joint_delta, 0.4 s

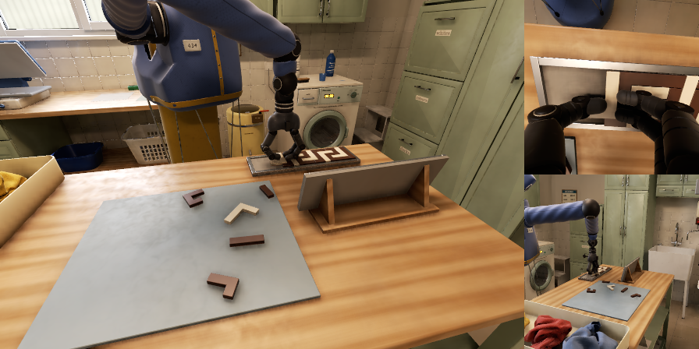R joints 102 15 -114 114 -67 2 121, 620 38 28, 1 0 -100, 41 91 0, 12, tips 0 -18 158, 15 16 160, -15 16 160. Torso joints 676. Camera 1202 -486 430, -69 51 -52, 60 80 -1

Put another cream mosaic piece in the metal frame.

R501500500501500500500501t500498500i500502500m500502500
